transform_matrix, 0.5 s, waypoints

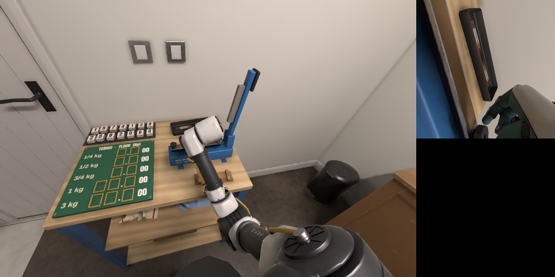R 495 -398 98, -7 -61 -79, 99 -11 0, 20, tips 15 22 124, 15 71 125, 6 43 74, -10 40 66, -21 39 59. Base. Head -35 37. Camera 111 -53 555, 59 -45 -67, -56 -82 5
matrix: 0.085 0.994 -0.069 0.495 0.782 -0.109 -0.614 -0.398 -0.617 -0.002 -0.787 0.098; gripper: 0.020; thumb: 0.015 0.022 0.124; index: 0.015 0.071 0.125; middle: 0.006 0.043 0.074; ring: -0.010 0.040 0.066; little: -0.021 0.039 0.059
base: 0.000 0.000 0.000
head: -0.603 0.646

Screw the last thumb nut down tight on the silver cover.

matrix: -0.095 0.993 0.069 0.493 0.781 0.117 -0.614 -0.399 -0.617 -0.004 -0.787 0.098; middle: 0.006 0.044 0.074; ring: -0.010 0.041 0.065
